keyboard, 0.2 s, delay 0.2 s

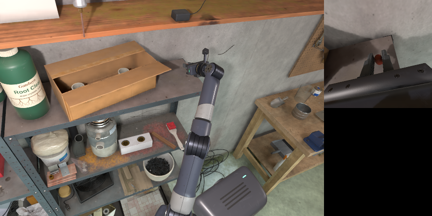R 187 681 1008, -42 42 81, 89 -1 46, 21. Camera 2204, 5 71 70, 100 -8 0

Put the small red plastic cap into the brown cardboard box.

> x4
